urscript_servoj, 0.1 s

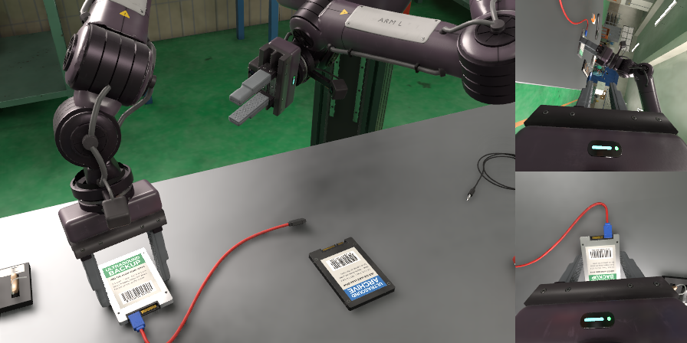R joints 94 1 -124 35 -55 34 -98, 698 -59 15, 15 23 -96, 82 -57 -1, 69. L joints 73 16 -105 125 -63 -111 -100, 425 -41 121, 97 -23 -8, 11 12 99, 30. Torso joints 632. Camera 1036 267 560, -70 -32 -64, -41 91 0
servoj([1.6446, 0.0105, -2.1575, 0.6049, -0.9586, 0.5866, -1.7128]) # right
rq_move(95) # right
servoj([1.2761, 0.2738, -1.8353, 2.1890, -1.1011, -1.9421, -1.7520]) # left
rq_move(185) # left
set_torso([0.632])

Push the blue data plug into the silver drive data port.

rq_move(41) # right
